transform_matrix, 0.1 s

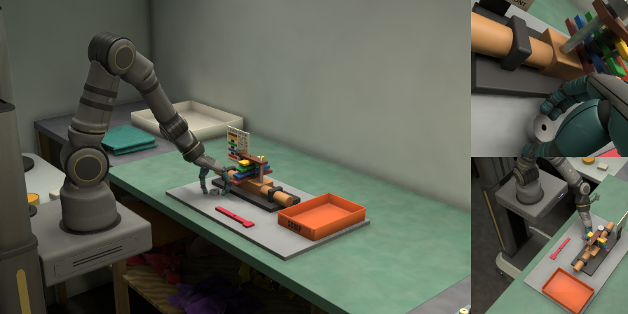R 431 -15 26, 0 0 -100, 71 -71 0, 38, tips 13 14 105, 20 65 105, 6 65 105. Base. Camera -522 -1301 711, 59 73 -34, 78 -63 -1
matrix: 0.705 0.709 -0.001 0.431 0.709 -0.705 0.000 -0.015 -0.001 0.000 -1.000 0.026; gripper: 0.038; thumb: 0.013 0.014 0.105; index: 0.020 0.065 0.105; middle: 0.006 0.065 0.105
base: 0.000 0.000 0.000

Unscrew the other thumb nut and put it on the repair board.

matrix: 0.707 0.708 0.000 0.431 0.708 -0.707 -0.001 -0.016 -0.001 0.000 -1.000 0.034; thumb: 0.013 0.014 0.104
